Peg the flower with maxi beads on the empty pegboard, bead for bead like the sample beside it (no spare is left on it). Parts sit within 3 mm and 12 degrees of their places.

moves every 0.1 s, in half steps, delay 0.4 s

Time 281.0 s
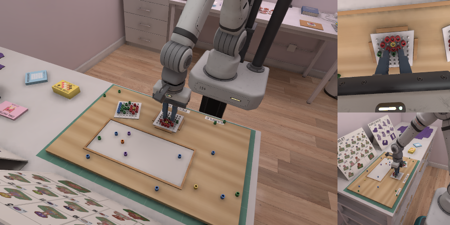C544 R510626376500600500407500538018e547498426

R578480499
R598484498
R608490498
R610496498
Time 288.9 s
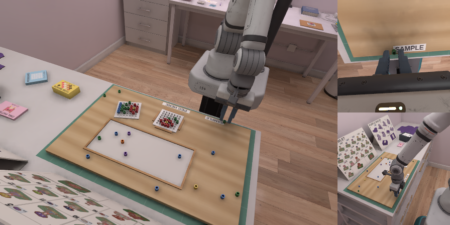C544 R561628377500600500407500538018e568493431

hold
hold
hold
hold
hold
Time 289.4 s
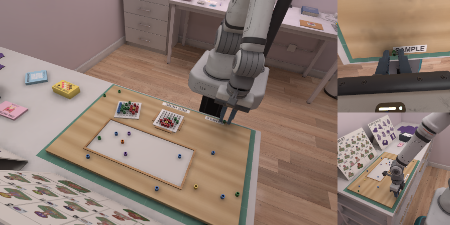C544 R561628378500600500407500538018e568493430

R500496500
R500480500
R500464500
R500470500
hold
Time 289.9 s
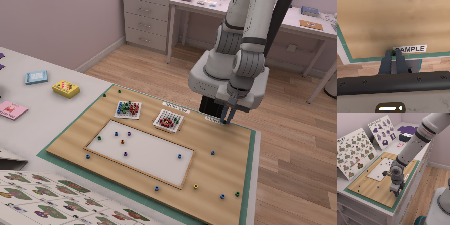C544 R561628378500600500407500538009e568493431

hold
R500500500
R496498502
R478492500
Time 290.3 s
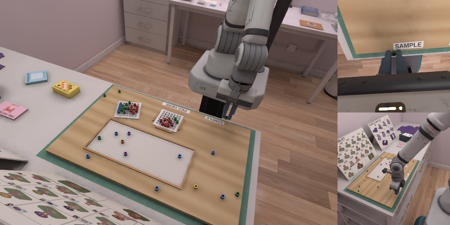C544 R561623377500600500407500538009e569491435

R456486501
R426482501
R406486503
R394492504
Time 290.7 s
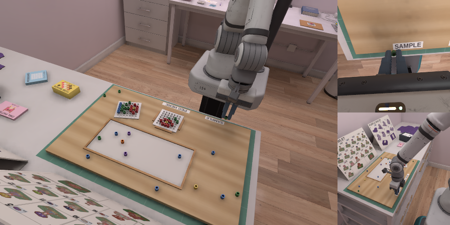C544 R559623378500600500407500538009e568491436

R392496504
R392502504
R394506504
R404510502
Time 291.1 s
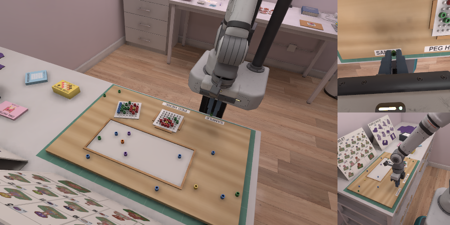C544 R541620378501600500407500538009e563491436

R418512501
R442514501
R466514501
R486512500
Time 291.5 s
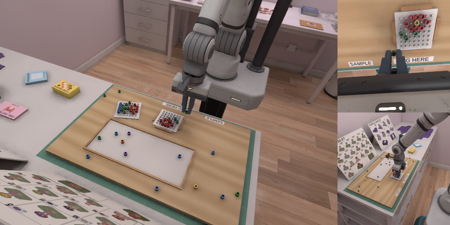C544 R520621379501600500407501538009e554494433

R496512500
R500514500
R500512500
R500510500
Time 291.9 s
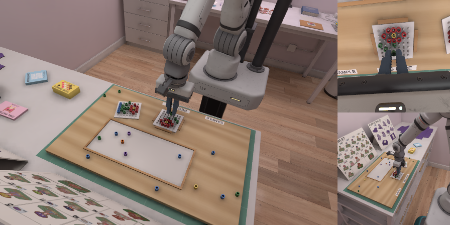C544 R512624379500600500407500538009e549496430

hold
R500504498
R500502498500500500509
hold
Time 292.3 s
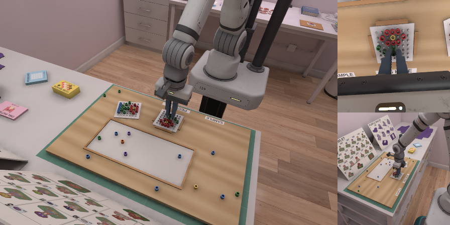C544 R511626379500600500407500538009e548497428

hold
hold
hold
hold
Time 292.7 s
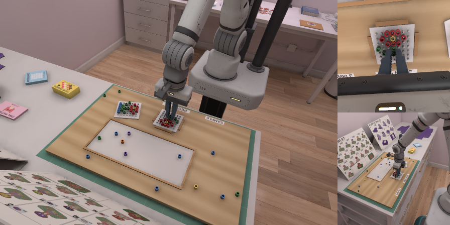C544 R511626379500600500407500538018e548497428

R482494512
R462486527
R439482541
R425484549
R415488555500500500500
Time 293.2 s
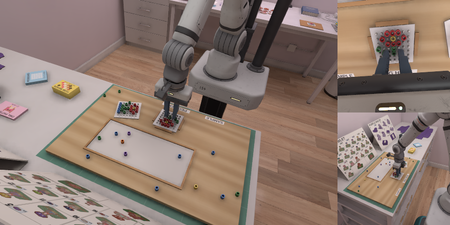C544 R511626379500600500407500538018e547497428

R413492557
R415496557
R415498555
R415500555
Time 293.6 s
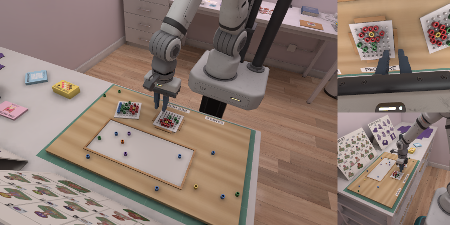C544 R498623387500600500407500538018e543497433

R415502555
R419506553
R429510547
R447512535
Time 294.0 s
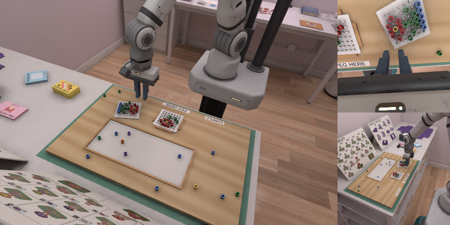C544 R480622399500600500407500538018e534499437

R466510523
R484506510
hold
R500500500
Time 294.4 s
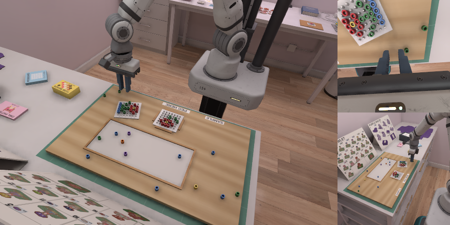C544 R465624410500600500407500538018e526502440

hold
R500500500
R500510500
R500518498
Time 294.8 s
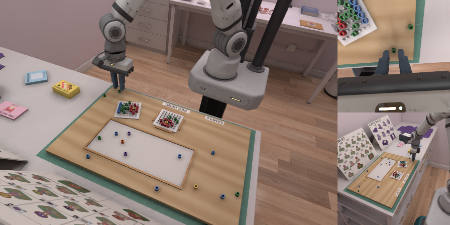C544 R461625412500600500407500538018e524503440

R500518498
R500510500
hold
hold
R500500500500500500489
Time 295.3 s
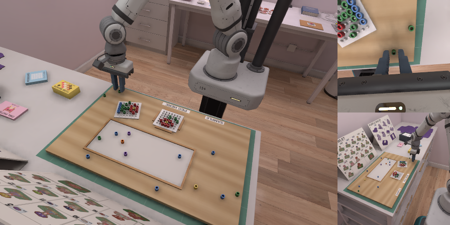C544 R461628411500600500407500538018e523504439

hold
hold
hold
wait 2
R500496500
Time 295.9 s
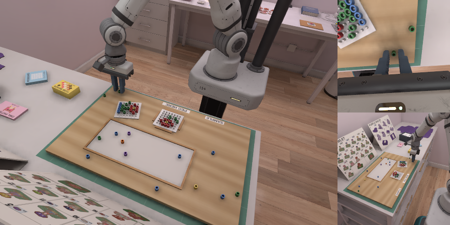C544 R461628412500600500407500538012e522504439

R500480500
R500464500
R502470500
R500486500
hold
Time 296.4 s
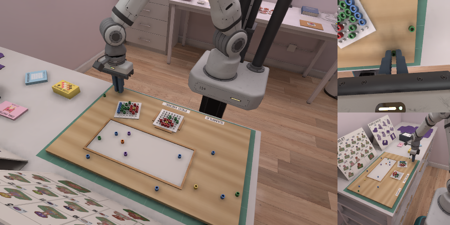C544 R461627412500600500407500538009e523504439

hold
R518494490
R536488475
R557484461
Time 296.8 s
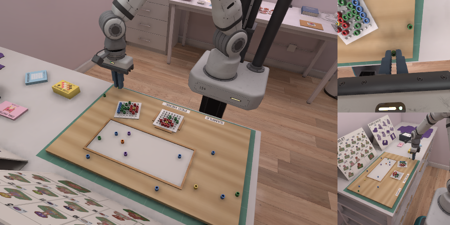C544 R461623412500600500407500538009e525502440

R569486453
R579490447
R581494445
R581496445
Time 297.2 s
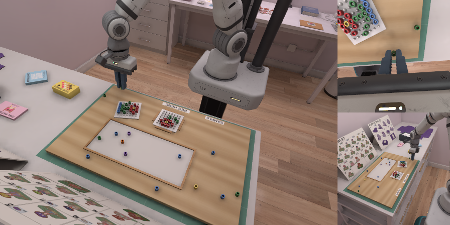C544 R468621407500600500407500538009e530500439

R579500447
R579504447
R579508447
R571510451
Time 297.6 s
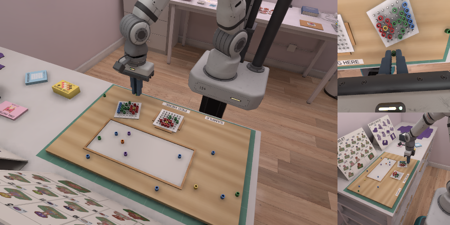C544 R484620396500600500407499538009e539497437

R561510457
R542512471
R526512484
R510512492
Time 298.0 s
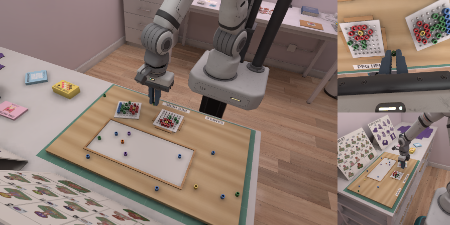C544 R500621385500600500407499538009e545496433

R504512498
R500512500
R500512500
R500510500
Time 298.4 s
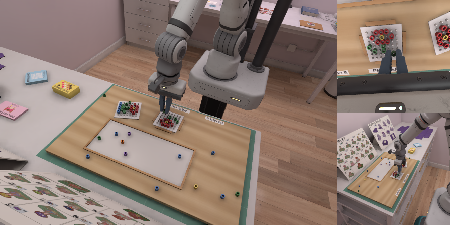C544 R507624381500600500407500538009e547496430

R500506500
hold
R500502500500500500509
hold
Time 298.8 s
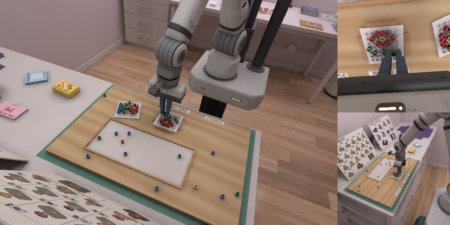C544 R507626381500600500407500538009e546497429

hold
hold
hold
hold
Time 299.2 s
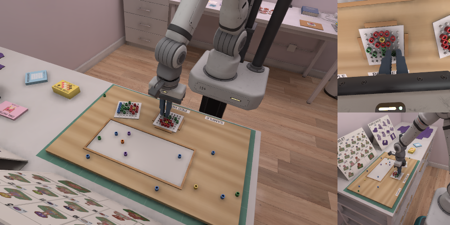C544 R506626381500600500407500538015e545497428

hold
R482494490
R462486479
R437484465
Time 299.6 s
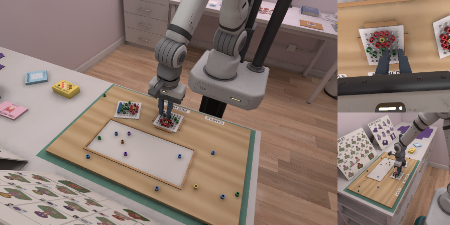C544 R507626380500600500407500538018e546497428

R425484457
R415488453
R413492451
R413494451
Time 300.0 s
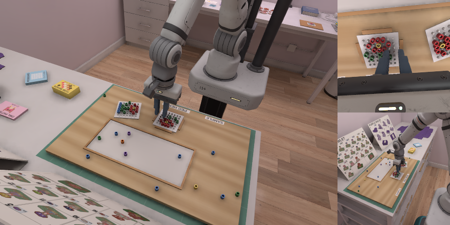C544 R500624377500600500407500538018e542499426

R413498451
R413500451
R415504451
R419508455
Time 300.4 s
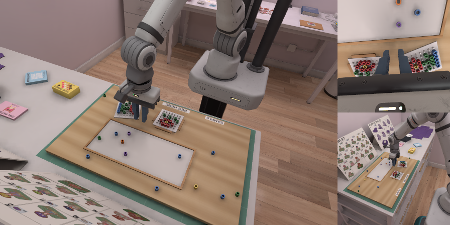C544 R482623367500600500407500538018e533506420

R427510461
R448510471
R466510481
R484506490
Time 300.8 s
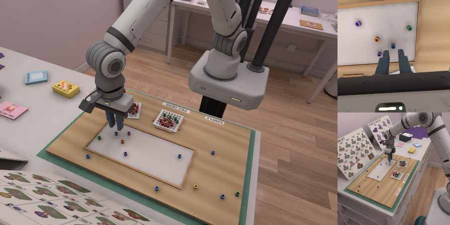C544 R464623357501600501407500538018e522517412

hold
hold
hold
R500510500
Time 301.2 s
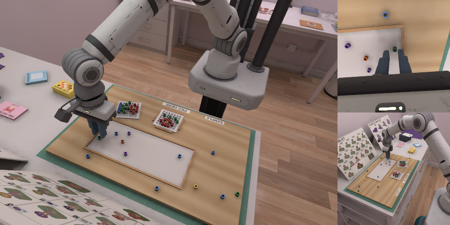C544 R456626352500600500407500538018e517524409

R500518500
R500518500
R500510500
hold
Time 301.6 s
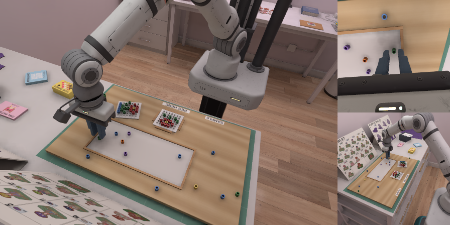C544 R456626352500600500407500538018e517524409

hold
R500500502500500500490
hold
hold
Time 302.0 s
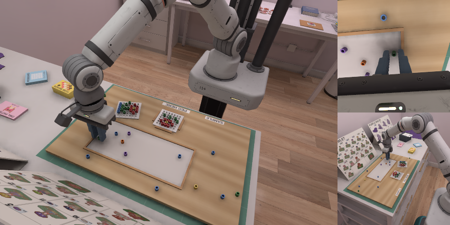C544 R456629352500600500407500538018e516525408

hold
hold
hold
R500496500500500500497
R500480500
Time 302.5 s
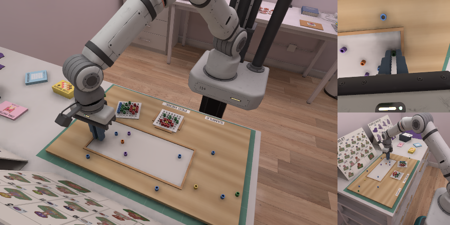C544 R456629352500600500407500538009e516525408

R502464500
R502468500
hold
hold
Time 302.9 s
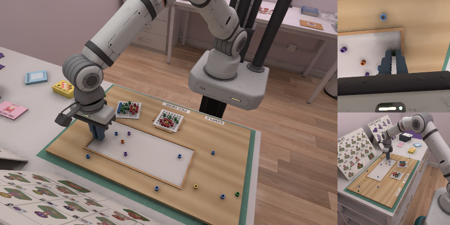C544 R456627352500600500407500538008e516524409

hold
R520494512
R544486523
R575482535
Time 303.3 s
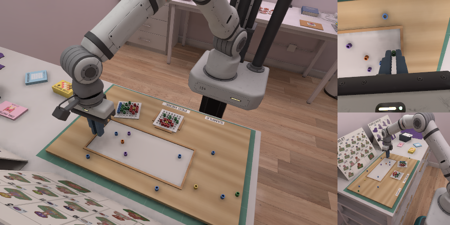C544 R456624352500600500407500538008e517523409

R593484543
R603490548
R605492550
R605498550
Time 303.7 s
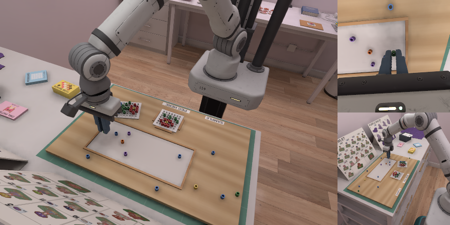C544 R464621356500600500407500538008e523516413

R603500550
R603504550
R601506548
R593510543
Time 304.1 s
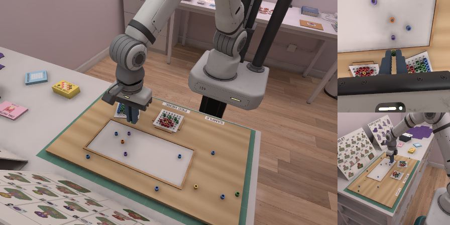C544 R486620366500600500407500538008e536504421

R579512537
R554512527
R534510517
R514512508
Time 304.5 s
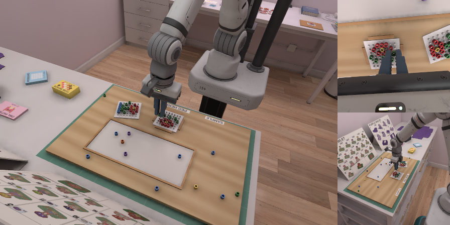C544 R506621376500600500407500538008e547497429

R504514502
R500514498
R500512500
R500508500
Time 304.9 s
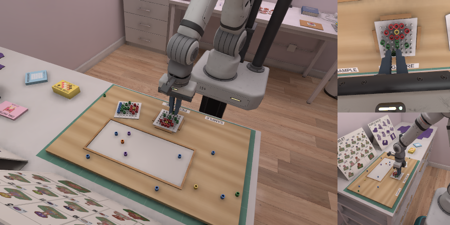C544 R515623380500600500407500538008e551495431

R500504500
hold
R500502500500500500510
hold
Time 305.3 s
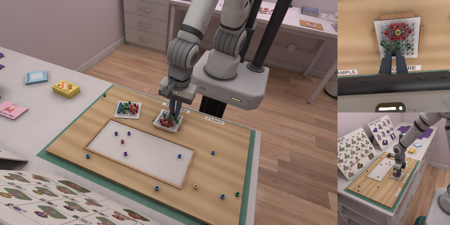C544 R515626380500600500407500538008e550496429

hold
hold
hold
hold
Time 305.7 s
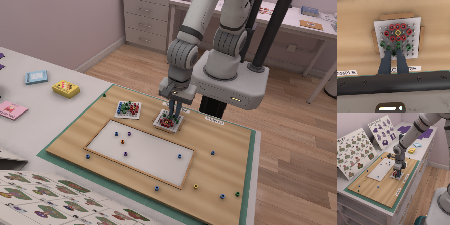C544 R515626380500600500407500538018e550496429

R480494506
R458488515
R432484525
R416486531
R405488533
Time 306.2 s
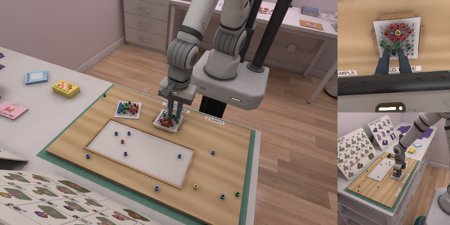C544 R515626380500600500407500538018e549496429

R403492536
R403494536
R405496535
R405498535
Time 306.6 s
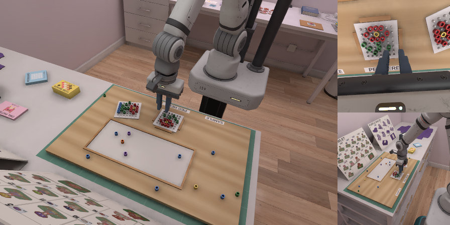C544 R500623385500600500407500538018e543497432

R405500535
R403502536
R405504533
R410506531
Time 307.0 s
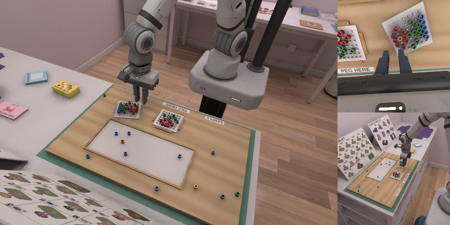C544 R480622393501600500407500538018e533500433

R420508529
R440510523
R460510515
R482506506
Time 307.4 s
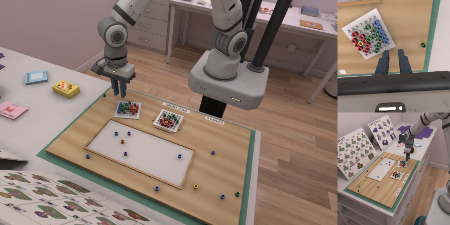C544 R460623400501600500407500538018e522506435

hold
hold
hold
R500510500
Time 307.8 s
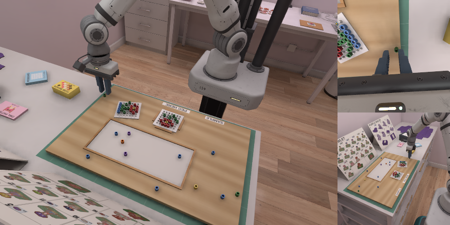C544 R449625404500600500407500538018e516510435

R500520500
R502520500
R502510500
hold
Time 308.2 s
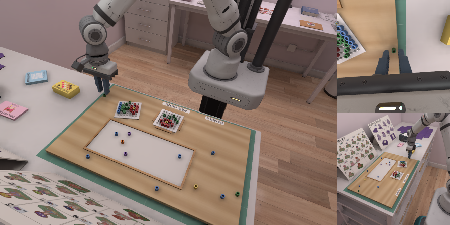C544 R449625404500600500407500538018e516510435

hold
R498500500500500500489
hold
hold
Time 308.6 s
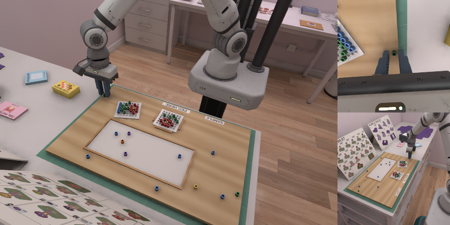C544 R449629404500600500407500538018e515511435

hold
hold
hold
R500488500
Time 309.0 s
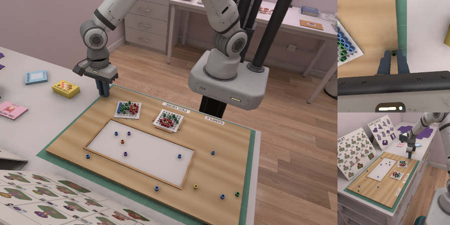C544 R449629404500600500407500538009e515511435

R502468500
R502464500
R500478500
hold
R500500500
hold
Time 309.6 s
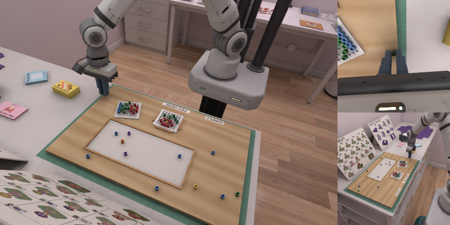C544 R449625404500600500407500538009e517509436

hold
R520494494
R542488485
R568484477
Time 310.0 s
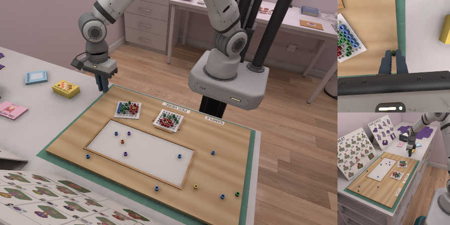C544 R449623404500600500407500538009e517509436

R584488471
R593490467
R595492467
R595496467
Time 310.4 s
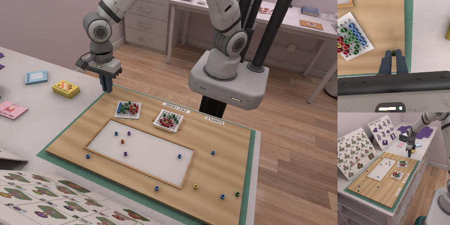C544 R456621401500600500407500538009e522505435

R595498467
R595500467
R595502467
R593506467
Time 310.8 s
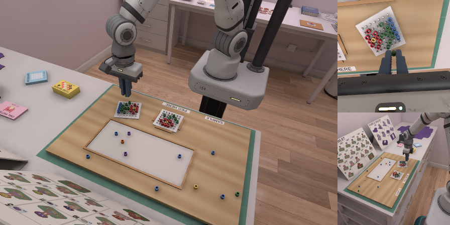C544 R476620394500600501407499538009e534500435

R591508467
R586510471
R574510475
R550510483
